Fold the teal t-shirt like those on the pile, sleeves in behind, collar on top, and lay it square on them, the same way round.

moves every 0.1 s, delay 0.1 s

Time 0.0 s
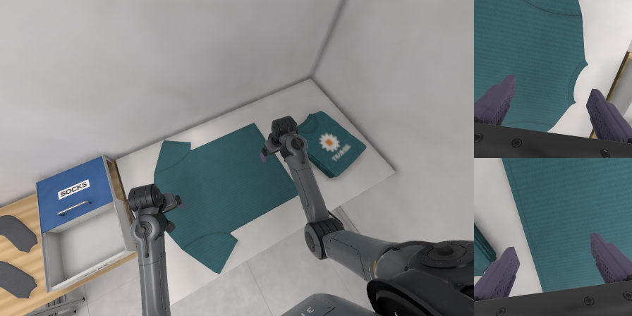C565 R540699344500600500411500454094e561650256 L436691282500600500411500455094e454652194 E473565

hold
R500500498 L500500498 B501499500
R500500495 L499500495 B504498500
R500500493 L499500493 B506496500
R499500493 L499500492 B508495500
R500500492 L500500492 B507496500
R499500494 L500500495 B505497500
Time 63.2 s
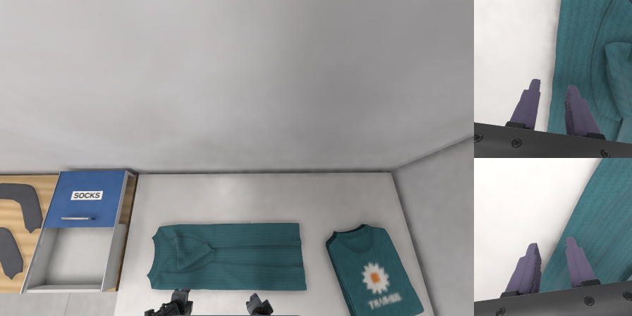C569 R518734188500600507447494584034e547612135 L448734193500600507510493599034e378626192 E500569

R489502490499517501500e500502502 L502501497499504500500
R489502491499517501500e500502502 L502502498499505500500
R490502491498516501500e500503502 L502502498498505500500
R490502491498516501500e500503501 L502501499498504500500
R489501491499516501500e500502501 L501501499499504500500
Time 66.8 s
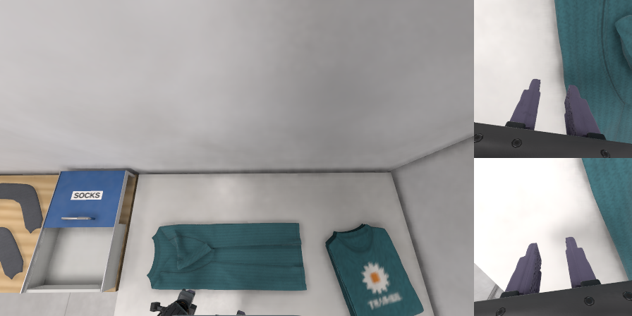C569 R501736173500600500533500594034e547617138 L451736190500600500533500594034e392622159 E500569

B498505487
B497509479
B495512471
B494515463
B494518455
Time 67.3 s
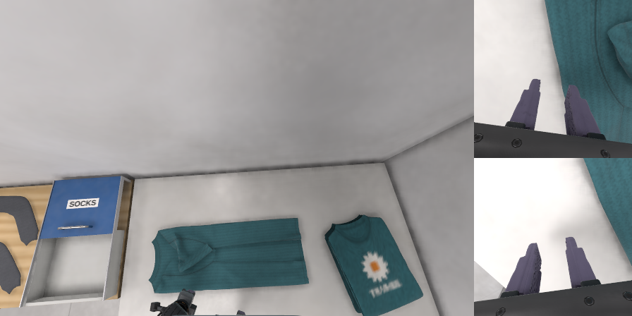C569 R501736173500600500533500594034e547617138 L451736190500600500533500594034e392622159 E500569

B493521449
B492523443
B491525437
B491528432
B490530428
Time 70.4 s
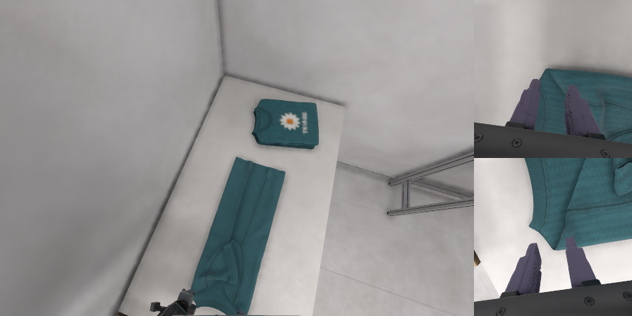C569 R501736173500600500533500594034e547617138 L451736190500600500533500594034e392622159 E500569

R503506501502500499500 L503506500502500499500
R503508501502499499500 L503508500502500499500
R503511502502499499500 L504510501503500499500
R504512503503500499500 L505512501503499499500
R503513502504500499500 L504513501503499499500
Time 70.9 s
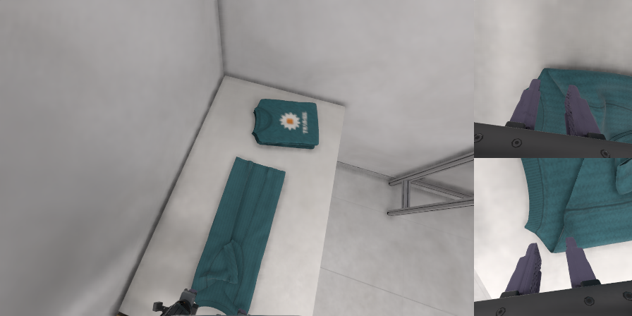C569 R502740174501600503532497595034e547619140 L453740190502600504533496594034e395623159 E500569

R502514501504499499500 L502514501503500499500
R501514502 L501513501
R501513501 L501513501501500500500
R501511501 L500512501
R500509500 L500509500
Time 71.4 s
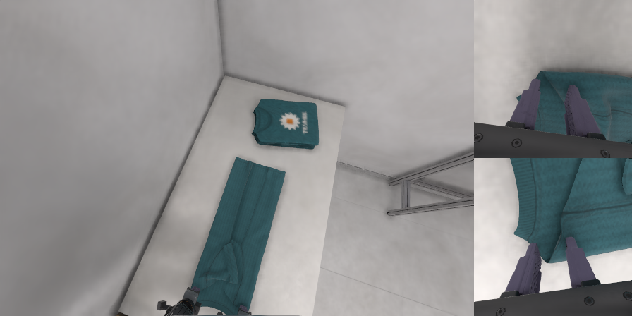C569 R504748175503600508532491594034e546623144 L454748191503600508532492594034e399628161 E500569

R500507499 L500507500
R500505500 L500505500
hold
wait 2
R500501502500500500490 L500501501500500500490
R501501503500500500490 L500501502500500500490
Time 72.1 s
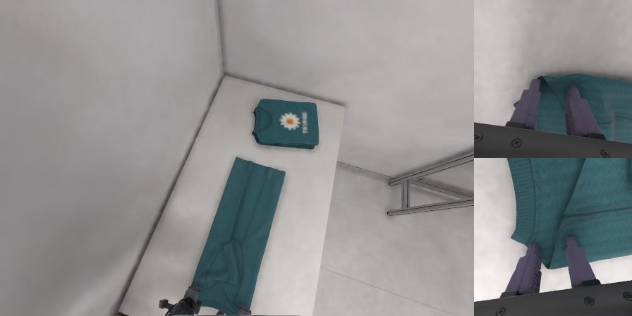C569 R504751174503600508532492594034e545624145 L454751191503600508532492594034e400629161 E500569

R501501503501500500490 L501501503501500500490
R501501503 L501501504
R502501503 L501501504500500500490
R501501503500500500490 L501501504500500500490
R502501503500500500490 L501501504500500500490
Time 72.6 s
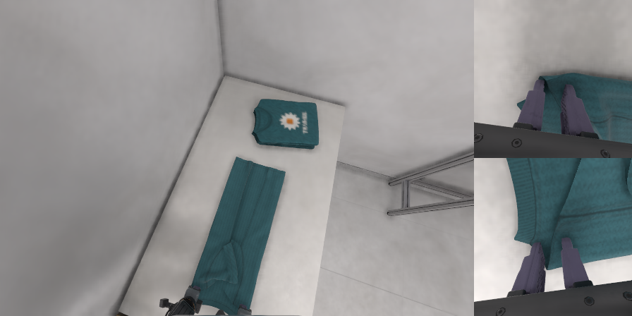C569 R504751176503600509532491594025e545625145 L455751192503600508532491594025e400629161 E500569

R502501504500500500490 L501501503500500500490
R502501503500500500491 L501501504
R501502502500500500493 L500501502500500500491
R501502501499500500495 L500501502500500500492
hold
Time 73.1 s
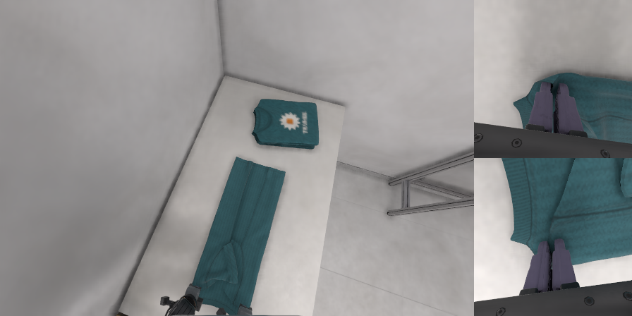C569 R504751177502600509532491594008e546625145 L455751194503600508532491594008e401629162 E500569

hold
hold
hold
R501502500500500499490
hold
hold
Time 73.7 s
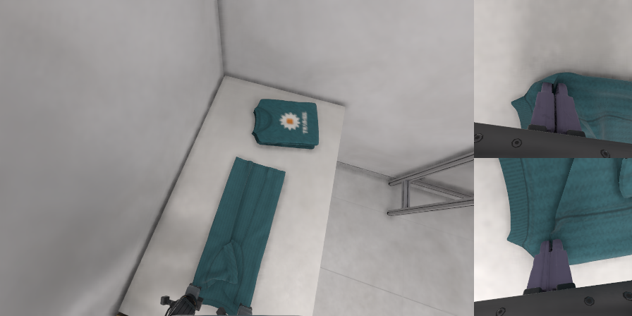C569 R504751177503600508532491594003e545625145 L455751194503600508532491594006e401629162 E500569

hold
R501500499500500500512 L499500499500500500509
R501498499500500500527 L499498499500500500524
R500496499e505499498 L499495500
R500494499 L499494499
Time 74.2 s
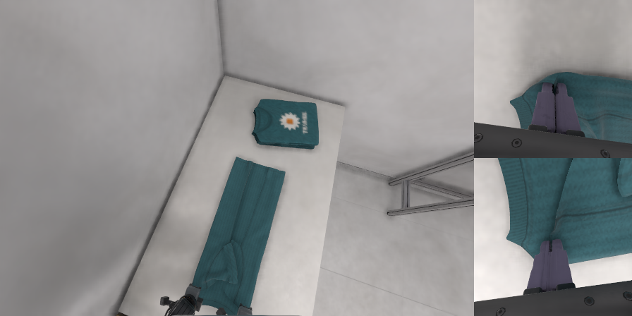C569 R504750177503600508532491594008e545624145 L455750194503600508532491594005e400629162 E500569

R497493499499500501500 L501493497498500501500
R494492496497500501500 L503492493497500501500
R491493495496500501500 L505493490496500501500
R488496493496500502500 L505496488496500501500
R488499493496500501500e496502503 L506499488496500501500
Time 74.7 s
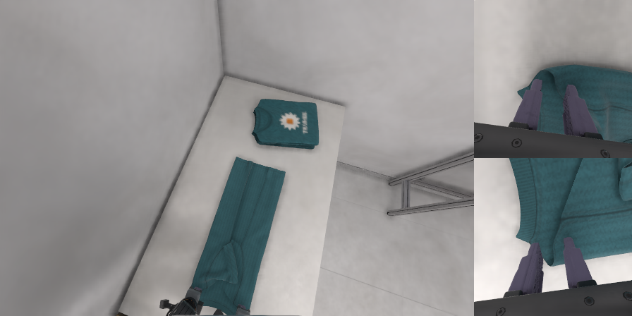C569 R501746175501600503532497595030e545623143 L457746190501600503532497595030e400628160 E500569

R489502494497500501500e498505506 L506502488497500501500
R491506496498500501500e499507507 L504506491
R495508498e501508508 L503508495
R497509499e502509508 L501509498
R499509500e503508507 L500509500
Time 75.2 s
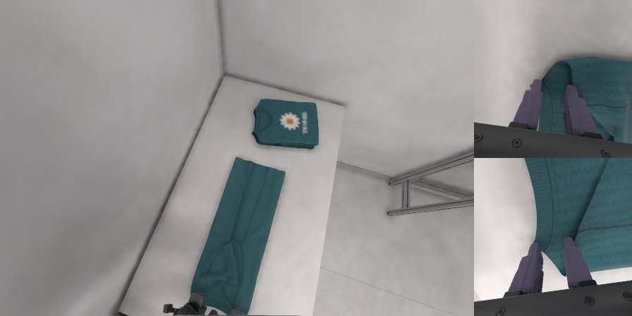C569 R497749173500600500532500595030e545626146 L459749186500600500532500595030e403629160 E500569

R501507500e504507506 L500507500
R501505500e504506505 L501505500
Re503504503
L500502500
hold
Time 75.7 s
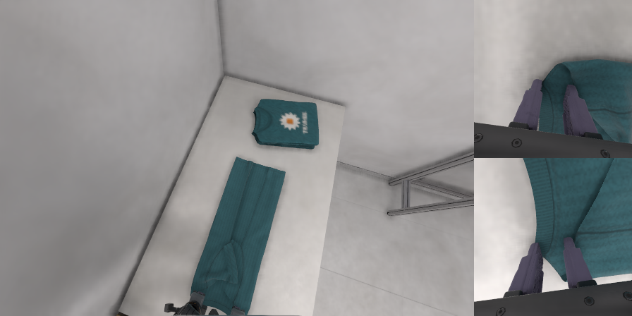C569 R497751173500600500532500595030e547629149 L459751186500600501532499595030e404630160 E500569

hold
R501503500500499500496 L500502501499500500495
R501503501500499500490 L500502501499500500490
R501502501499500500490 L501502502500500500490
R501502502 L501502502500500500490
L500502501500500500493
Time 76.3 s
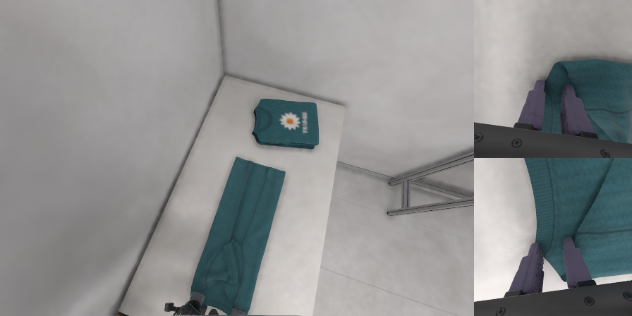C569 R497751174500600500532500595020e546629149 L459751186500600500532500595020e404630160 E500569

R501502501500500500493 L500502501500500500493
hold
R501503501500500501497 L500502501499500501496
hold
R501502501499500500497 L500502501500500500497
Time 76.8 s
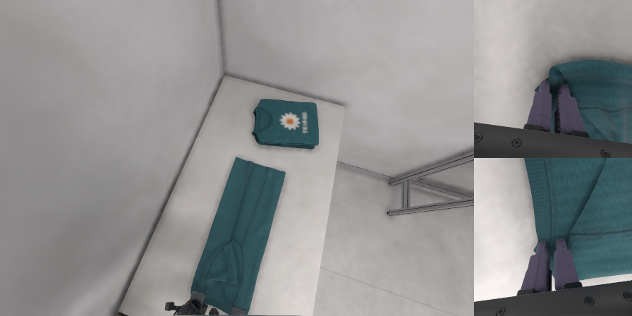C569 R497751174500600501532500595011e547629149 L459751187500600500532500595011e404631161 E500569

R501502502 L500502502
R501503501500500500497 L500502501500500500497
R501503502 L500502502
R501502501 L500502502
hold
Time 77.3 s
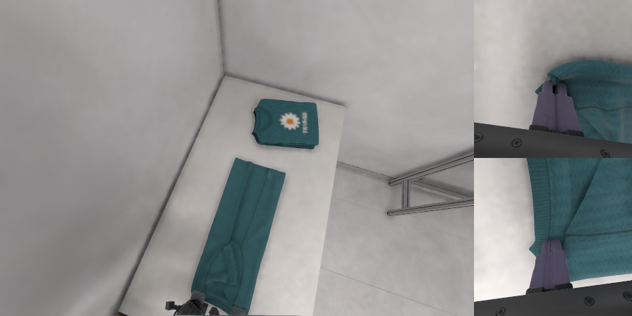C569 R497751175500600500532500595000e547629149 L459751187500600500532500595004e404631161 E500569

R501503502 L500502502
L500502502500500500490
hold
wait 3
R501499501
R502495501500500500518
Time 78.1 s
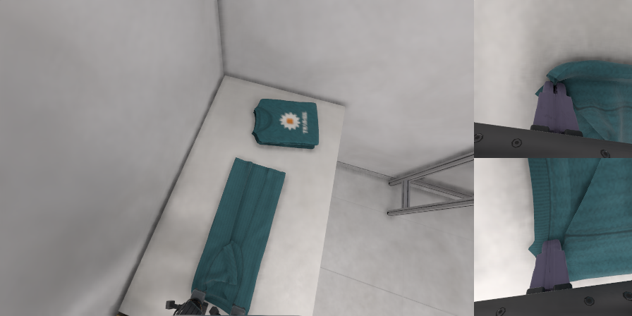C569 R497751175500600500532500595000e547629150 L460751188500600500532500595003e405631161 E500569

R502493501503500499500
R502492501506500498535
R502493500508500498500
R502496499508500497500
R502500499506500498500
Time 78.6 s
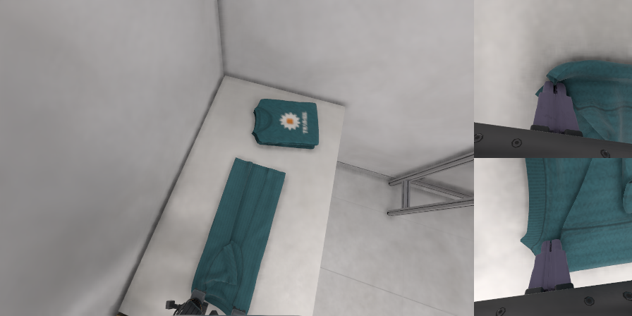C569 R498747175503600509532490594015e547627147 L460751188500600500532500595003e405631161 E500569

R501503500505500499500
R502505501
R500507501
R500507501
R500505500
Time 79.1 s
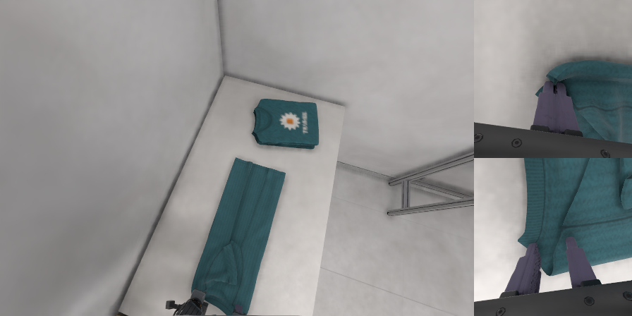C569 R499750175505599515531484594035e546628148 L460751188500600500532500595003e405631161 E500569

hold
R500502500
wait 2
R501502501500500499495
R501502501500500499490
R501502502500500500490
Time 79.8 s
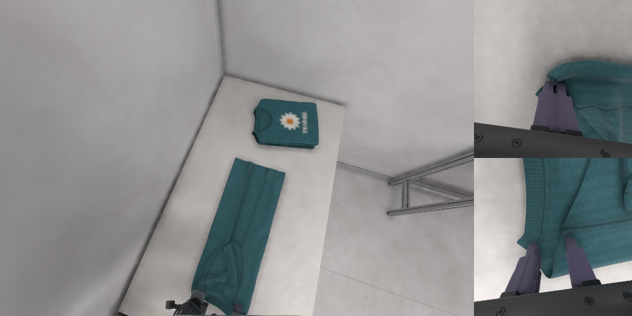C569 R499750175505599514531485594035e545628149 L460751188500600500532500595003e405631161 E500569

hold
R501503503
R501502503501500499493
hold
R501502503500500500490
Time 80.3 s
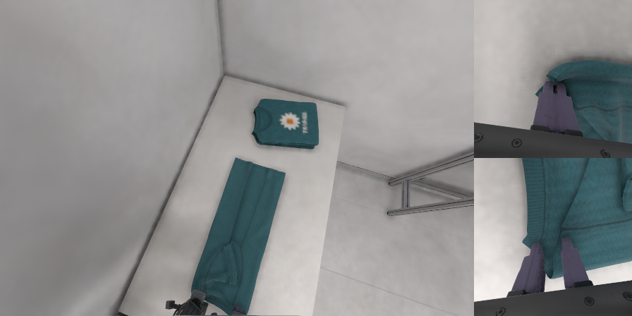C569 R499750176505599515531485594025e546628149 L460751188500600500532500595003e405631161 E500569

R502502503
R502503503
R502502503501500499491
R502502503
R501502503500500500497
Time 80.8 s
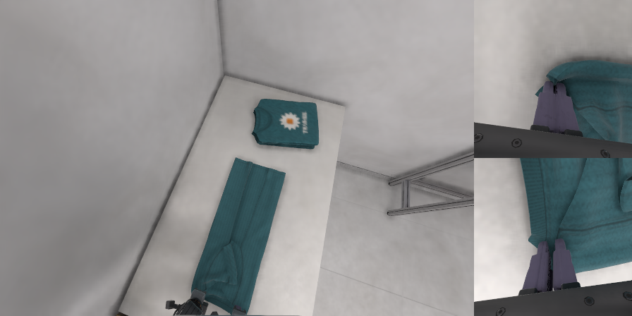C569 R499751177505599515531484594009e546629149 L460751188500600500532500595003e405631161 E500569

hold
R502502503500500500504
R502502503501500500495
R502502503
R502502502
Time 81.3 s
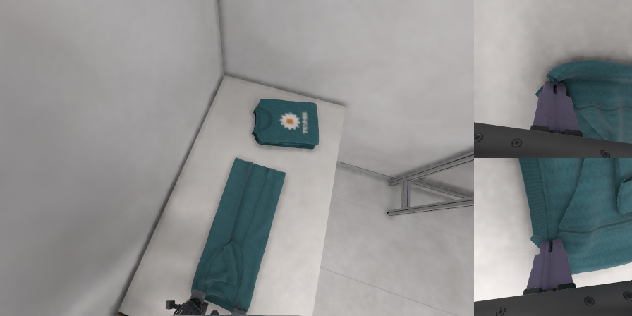C569 R499751178504599515531484594004e546629149 L460751188500600500532500595003e405631161 E500569

hold
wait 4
R501502500500500499514
R501502499500500499512
R500501498
R500501496500500500518
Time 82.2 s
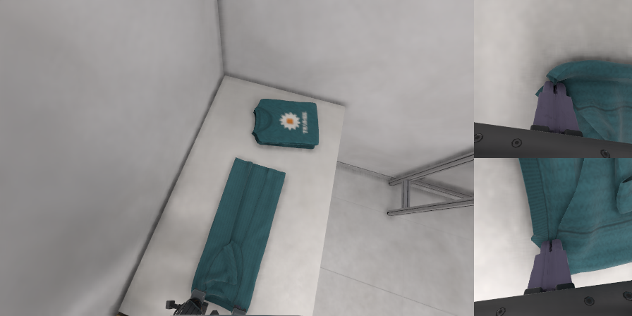C569 R499751178505599515531484594009e546629149 L460751188500600500532500595003e405631161 E500569

R500502495
R500501496499500500515
R499501496e501502502
R500502495500500500511
R500502495
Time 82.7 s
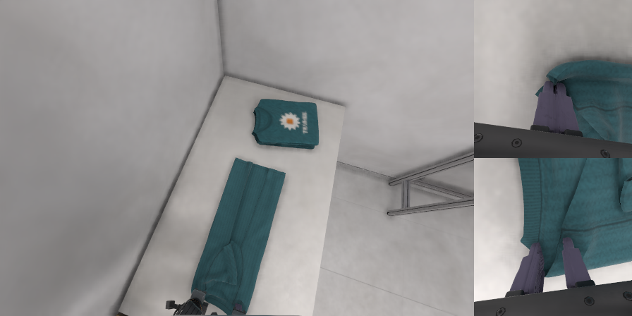C569 R499750176505599515532484594027e546629149 L460751188500600500532500595003e405631161 E500569

R500502495
hold
R501501498
R503498498497500500500
R505494498494500501500
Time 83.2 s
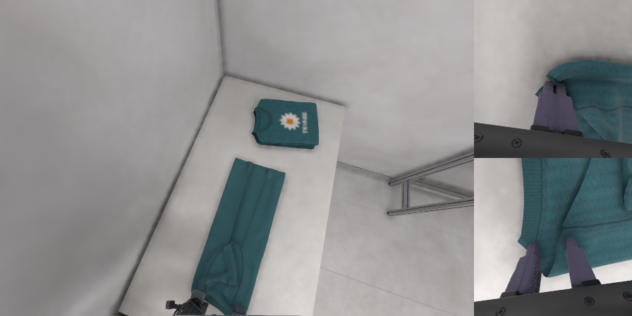C569 R498750175505599515532484594035e546628149 L460751188500600500532500595003e405631161 E500569

R506492500493500502500
R506493500492500503500
R504496500
hold
hold
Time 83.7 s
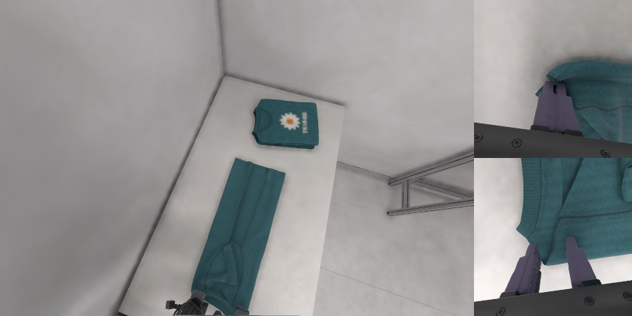C569 R501747174501600503532496595035e551627146 L460751188500600500532500595003e405631161 E500569

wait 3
R500500501
hold
R500500501
hold
hold
R497503501
R494506501501500500500
R493508501
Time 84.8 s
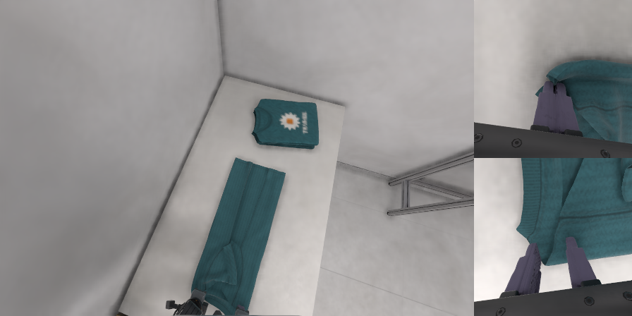C569 R501747174501600504532496595035e550627146 L460751188500600500532500595003e405631161 E500569

R495508500
R498507501
R500505500
R501504500
R501504500
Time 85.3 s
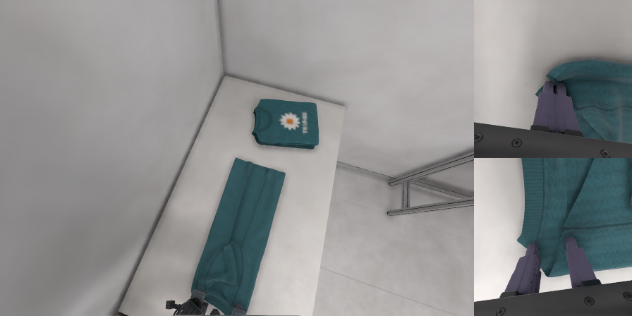C569 R498751175501600505532495595035e547629149 L460751188500600500532500595003e405631161 E500569

R501504500
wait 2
R501504501500500499495
R501504501501500499490
R501504501501500499490
R501505502
hold
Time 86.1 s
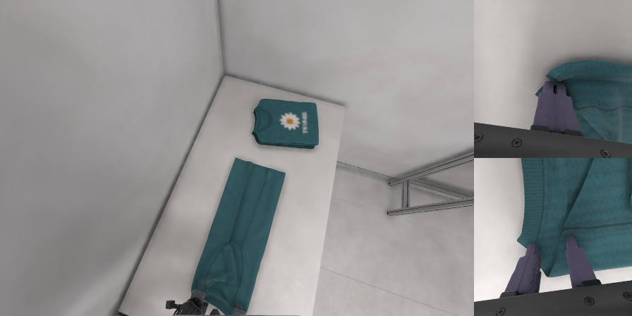C569 R498751175502600505532495595035e547629149 L460751188500600500532500595003e405631161 E500569

R502504503501500500490
R502504502502500500500
R502504502502500499490
R502505503501500499490
R502504502501500499495
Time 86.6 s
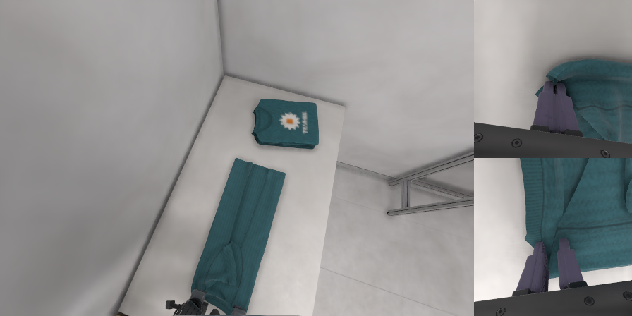C569 R499751176502600507532493595018e547629149 L460751188500600500532500595003e405631161 E500569

R502504503502500499500
R502504502502500499495
R502504503502500499500
R502504503502500499496
R503503503502500499500
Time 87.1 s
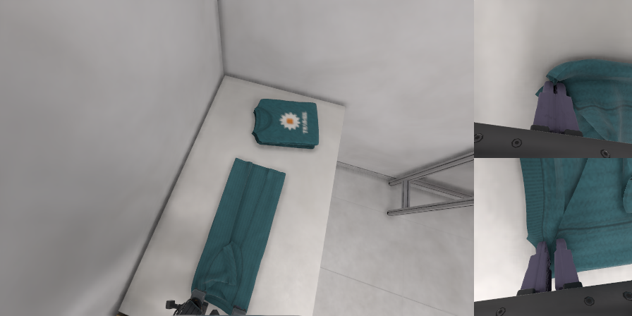C569 R499751176503599510531490594008e546629149 L460751188500600500532500595003e405631161 E500569

R503503503502500499497
R502503503
hold
R502503502
R502503503
hold
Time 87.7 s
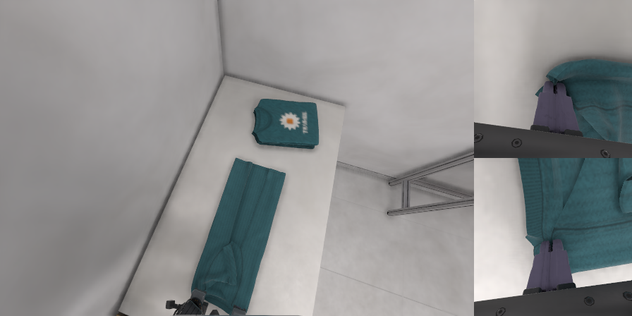C569 R499751177504599511531488594003e546629149 L460751188500600500532500595003e405631161 E500569

hold
hold
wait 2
R502500503499500500500 L500500501
R502497504498500501500e506501500 L500497502
R501494504496500501500e508500499 L501493503
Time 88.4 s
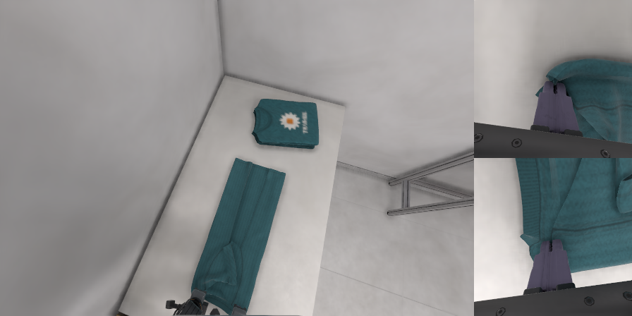C569 R499750178503599510531490594002e547629149 L460750188500600500532500595003e404631161 E500569

R501491504495500502500 L501490504
R502488506496500502500 L502488506
R503487509497500501500 L503486509
R503487511497500500500 L503487510
R504488511497500501500 L503488511
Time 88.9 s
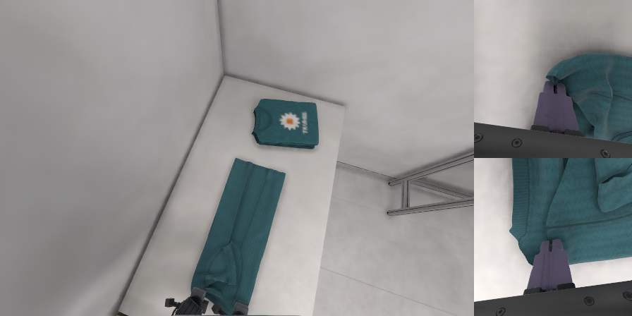C569 R500744182501600502531498595002e551628147 L461744192500600500532500595002e402630161 E500569

R504490509 L503490510
R503493506499500500500 L503493507
R500496503 L501496504
hold
hold
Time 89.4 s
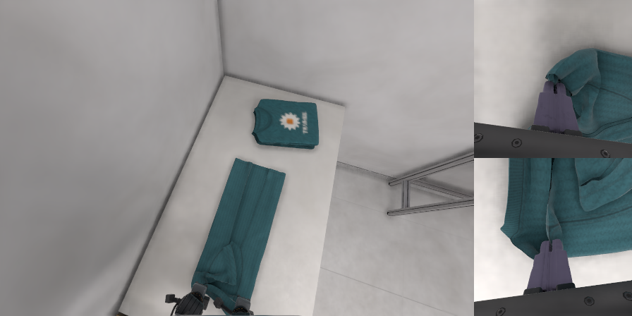C569 R502740185500600500532500595002e552627146 L462740195500600500532500595002e401630162 E500569

hold
R499503498 L499503498
R498507495 L498507495
R497510492 L498509492
R497511490 L497511491
R497512490 L497512490
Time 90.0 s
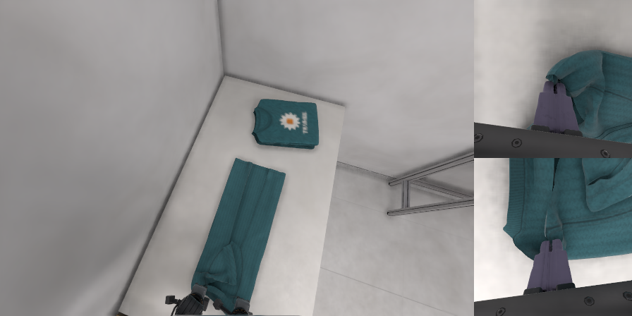C569 R501743183500600500532500595002e551627147 L461743193500600500532500595002e402630161 E500569

R497512490 L497512490
R497510492 L497509492
R497507494500500500516 L497507494
R499504497
L500501499
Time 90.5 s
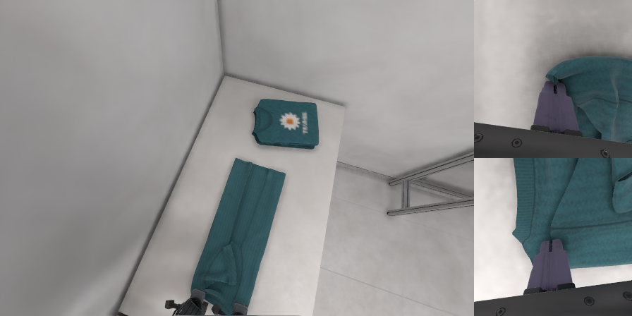C569 R499748178500600500532500595002e548628148 L460748189500600500532500595002e403630161 E500569

hold
hold
hold
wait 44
R500499500500500500518
R500497500
